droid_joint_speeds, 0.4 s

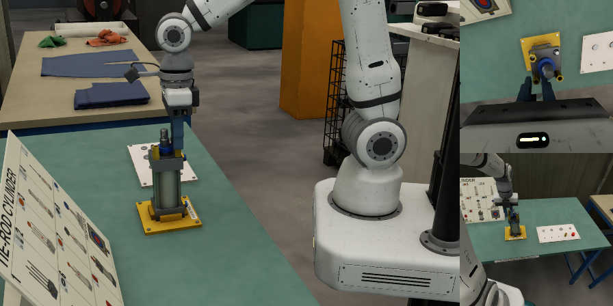R joints -12 7 116 0 56 170, 469 87 188, 0 1 -100, 37 -93 -1, 19. Torso joints 474. Base. Camera 229 1040 573, 12 -91 -39, -99 -14 1

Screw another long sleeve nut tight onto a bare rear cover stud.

[0.00, -0.03, -0.06, 0.00, 0.10, -1.16, 0.83, 0.000, 0.000, 0.000, 0.000]
